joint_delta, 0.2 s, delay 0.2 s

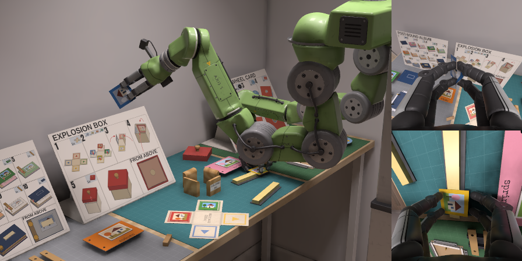R joints 6 14 50 25 48 -131 51, 527 -245 24, -26 4 -97, 95 -15 -26, 51, tips 19 -33 146, 18 34 146, -18 34 146, -18 -34 146. L joints 17 -12 85 79 43 -119 129, 581 340 439, 80 20 -57, 24 -97 0, 0, tips 19 5 146, 18 -7 146, -18 -7 145, -18 5 146. Torso joints 728. Base. Camera -547 1414 833, 60 -73 -32, -77 -63 -1

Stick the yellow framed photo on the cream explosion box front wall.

R500466528511506492506501t500500500i500500500m500500500r500500500 Lt500489494i500516492m500517492r500482490 B500500500
